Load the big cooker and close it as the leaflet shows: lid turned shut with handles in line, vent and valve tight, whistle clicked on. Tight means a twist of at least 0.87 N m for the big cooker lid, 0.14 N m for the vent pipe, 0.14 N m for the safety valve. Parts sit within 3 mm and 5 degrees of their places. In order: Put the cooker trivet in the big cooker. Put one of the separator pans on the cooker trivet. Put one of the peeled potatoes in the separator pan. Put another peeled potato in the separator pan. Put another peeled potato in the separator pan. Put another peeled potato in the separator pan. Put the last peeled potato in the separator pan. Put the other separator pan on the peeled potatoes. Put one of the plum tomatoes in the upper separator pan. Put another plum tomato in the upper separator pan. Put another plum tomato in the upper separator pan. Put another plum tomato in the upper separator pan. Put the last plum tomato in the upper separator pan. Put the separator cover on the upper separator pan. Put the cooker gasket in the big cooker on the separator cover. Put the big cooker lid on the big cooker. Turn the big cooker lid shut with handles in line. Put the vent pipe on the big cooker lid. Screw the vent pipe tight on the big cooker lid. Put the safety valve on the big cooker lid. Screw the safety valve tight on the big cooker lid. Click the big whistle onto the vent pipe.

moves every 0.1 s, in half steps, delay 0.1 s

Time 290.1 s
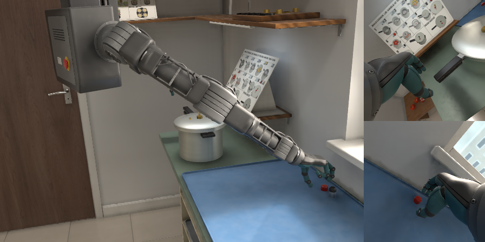C519 R619668547531595504594469512052t515513625i524580625m506581625r490541566e521579498 L492621713500600500400500496060t515491624i521416625m504416625r488415622e380558705

Re480524497
R500500500e479526500
Re478526501
Re479526503
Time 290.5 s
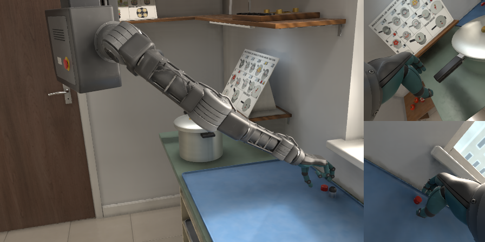C519 R619668547530595504595470512052t515513625i524580625m506581625r490541566e517584498 L492620713500600500400500496060t515491624i521416625m504416625r488415622e380558705

R500500500e480526505
Re479526507
Re480524509
R500500500
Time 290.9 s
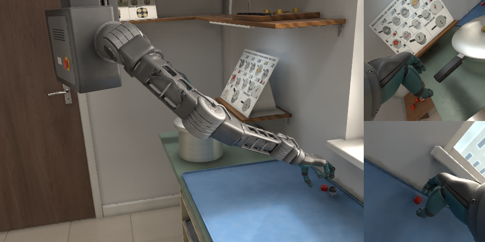C519 R619669547530595504595470512052t515513625i524580625m506581625r490541566e513589499 L492621713500600500400500496060t515491624i521416625m504416625r488415622e380558705

hold
hold
R517512506501500502500t500507500i500495500m500495500
R530526513500500504500
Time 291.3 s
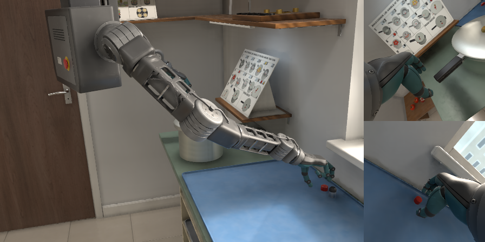C519 R620669547530595503595470511052t515513625i524580625m506580625r490541566e513590501 L492621713500600500400500496060t515491624i521416625m504416625r488415622e380558705

R528526514500500516500t500506500i500495500m500495500
R519522505497500527500t500504500i500495500m500495500
R517512497494500531500t500504499i499498500m500498500r500500499
R512506500496500530500t501514497i499493499m500494499r500500497
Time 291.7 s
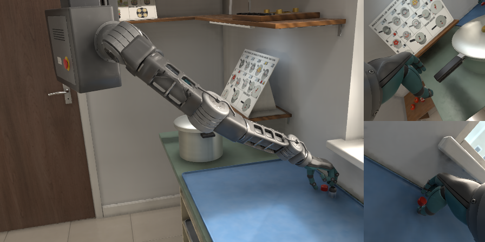C519 R624675549517599502598483512037t515521625i524573625m506573625r490541566e522584516 L492621713500600500400500496060t515491624i521416625m504416625r488415622e380558705

R505504502497500523500t501522494i499489498m500490497
R501504502499500514500t499497500i501500500m500500501r500500501
Rt499489503i501504501
R497502502t499486503i500505501m500505502
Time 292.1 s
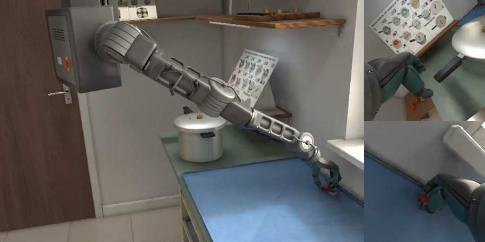C519 R625675549502600501599498512024t515530623i524569625m506569625r490541565e525579531 L492621713500600500400500496060t515491624i521416625m504416625r488415622e380558705

Rt500494501i500502500m500502500
Rt500499500
Rt500508500i500495500m500494500
Rt500507500
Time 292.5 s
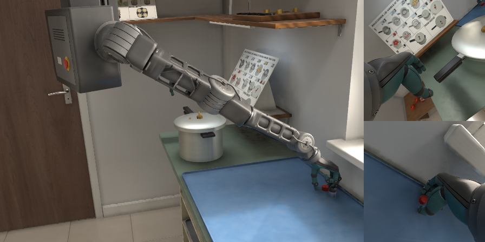C519 R625676549502600501599498512036t515521625i524572625m506572625r490541566e525579531 L492621713500600500400500496060t515491624i521416625m504416625r488415622e380558705

R500498500t500506500i500495500m500494500e499504489
Rt500506500i500495500m500494500e499504487
Ri500495500m500494500
Rt500500499i500495500m500499499
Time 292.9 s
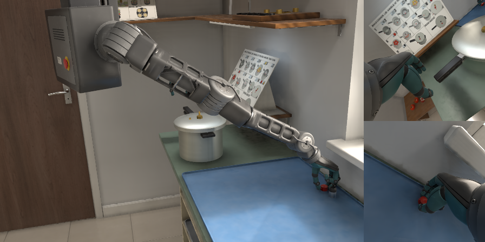C519 R625675549502600501599498512021t515529625i524565626m506565626r490541566e525580529 L492621713500600500400500496060t515491624i521416625m504416625r488415621e380558705

Rt500500499i500494500
Rt500508498i500498499m500496498
Rt501515497i499497498m500492498r500500498
Rr500500497
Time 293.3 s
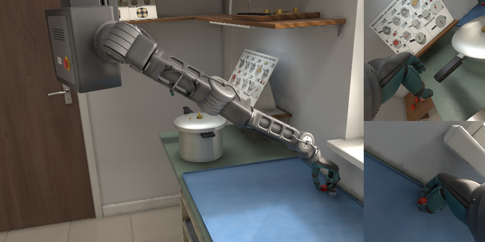C519 R625675549502600501599498512019t515529625i524562626m506564625r490541566e525580529 L492621713500600500400500496060t515491624i521416625m504416625r488415622e380558705

Rt501514497i499495499
Rt501514496i499495499m500491497r500500497
Rt501515496r500500497
Rt501516495i499494498m500490496
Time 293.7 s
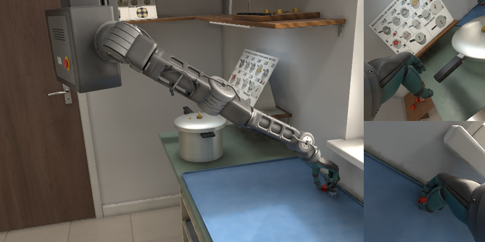C519 R625675549502600501599498512018t515530625i524562625m506564626r490541562e525580529 L492621713500600500400500496060t515491624i521416625m504416625r488415621e380558705

Rt501517495r500500497
hold
Rm499490496r500501497
Rt501518494
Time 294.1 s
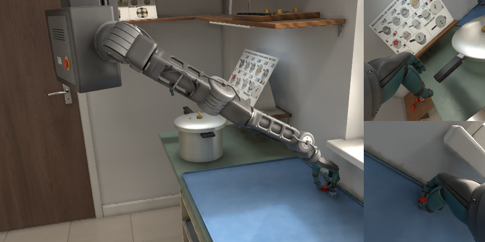C519 R625675549502600501599498512017t515530625i524562625m507564626r490541559e525580529 L492621713500600500400500496060t515491624i521416625m504416625r488415621e380558705

Rr500501498
R500500500i499494498m500489496r500501499
R500496500t501519494i499493498r500501499
R493492499
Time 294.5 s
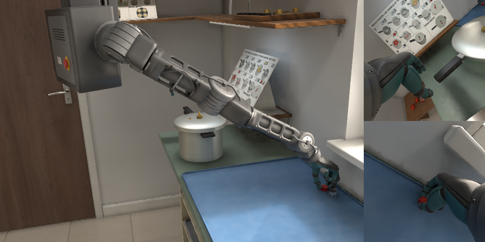C519 R625675550502600501599498512017t516531624i524562625m506564626r490542556e525580529 L492621713500600500400500496060t515491624i521416625m504416625r488415622e380558705

R475490493t501518494
R457488490
R439484498500496500500
R425476513501490502500
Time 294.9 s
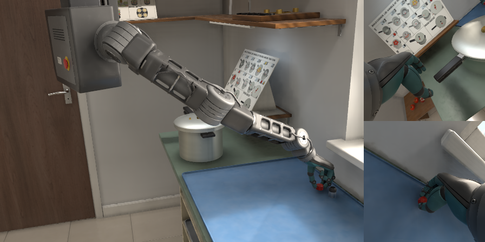C519 R617672548503600500599497513017t516531624i524562625m507564626r490543556e521582505 L492621713500600500400500496060t515491624i521416625m504416625r488415622e380558705

R419468536501480502500
R422462558501472502500m499488495e490480441
R426458572501470502500e497478458
R427456574498468501500e499480470
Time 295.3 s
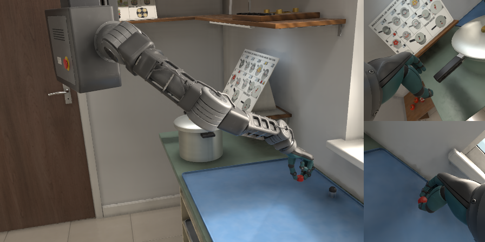C519 R600664559502600500595498530017t516531624i524562625m506564626r490543556e518579491 L492621713500600500400500496060t515491624i521416625m504416625r488415622e380558705

R424456573498466501500
R424456573501466502500
R426456572501468502500
R428456571501468502500
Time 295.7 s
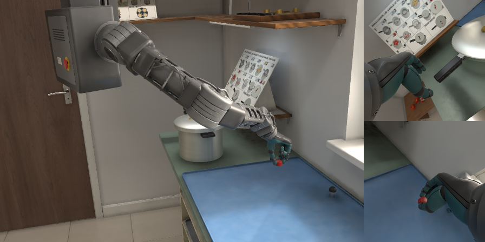C519 R584655574503600500585498552017t516531624i524562625m506564626r490543556e518576487 L492621713500600500400500496060t515491624i521416625m504416625r488415622e380558705

R428458573501468502500
R428458571498468501500
R426456572498468501500
R428456571501468502500e514492517
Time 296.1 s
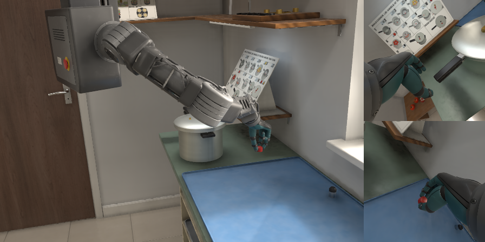C519 R568645589503600500571498571017t516531624i524562625m506564626r490543556e519575488 L492621713500600500400500496060t515491624i521416625m504416625r488415622e380558705

R427458569501468502500
R428456571500468500500
R426456572498468501500
R426456572498468501500
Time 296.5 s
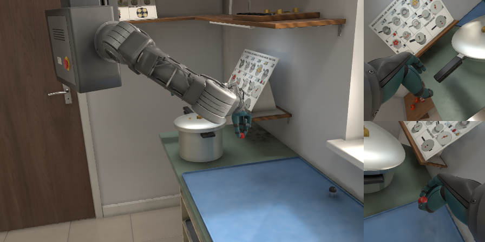C519 R552636604502600500552499586017t516531624i524562625m506564626r490543556e522575494 L492621713500600500400500496060t515491624i521416625m504416625r488415622e380558705

R428456571501468502500
R428458571501468502500t500517495m499487494
R427458569500468500500e518498556
R425456570500468500500
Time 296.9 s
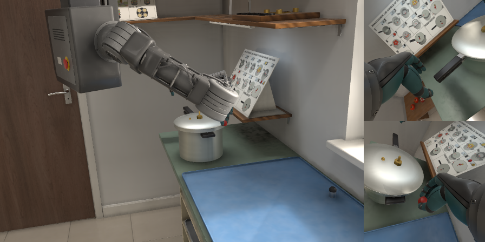C519 R536627619502600500530499595017t515530625i524561625m505563625r490543556e525576505 L492621713500600500400500496060t515491624i521416625m504416625r488415622e380558705

R428456571500468500500
R426458572498468501500
R426466572498468501500
R426478572501468502500
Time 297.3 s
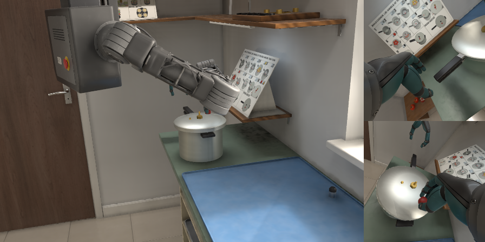C519 R520618635502600500506500600017t515530625i524561625m505563625r490543556e528576520 L492621713500600500400500496060t515491624i521416625m504416625r488415622e380558705

R428504568501468502500
R436530562500470500500
R452544545500474500500
R470546528500480500500
